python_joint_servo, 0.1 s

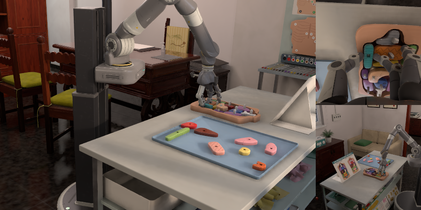R joints 26 42 45 120 -60 45 -20, 510 97 873, 0 0 -100, 50 87 0, 25, tips 0 -25 175, 30 98 175, 0 24 178, -30 95 176. Torso joints 783. Base. Camera 596 -1759 1450, -17 93 -31, 98 19 4
arm.servo_j([0.456, 0.727, 0.787, 2.091, -1.054, 0.784, -0.342])
arm.gripper.move(0.025)
arm.move_thumb(0.000, -0.025, 0.175)
arm.move_index(0.030, 0.098, 0.175)
arm.move_middle(0.000, 0.024, 0.178)
arm.move_ring(-0.030, 0.095, 0.176)
torso.move(0.783)
base.move(0.000, 0.000, 0.000)

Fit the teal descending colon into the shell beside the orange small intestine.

arm.servo_j([0.457, 0.729, 0.786, 2.092, -1.055, 0.781, -0.341])
arm.gripper.move(0.029)
arm.move_thumb(0.000, -0.026, 0.175)
arm.move_middle(0.000, 0.025, 0.178)
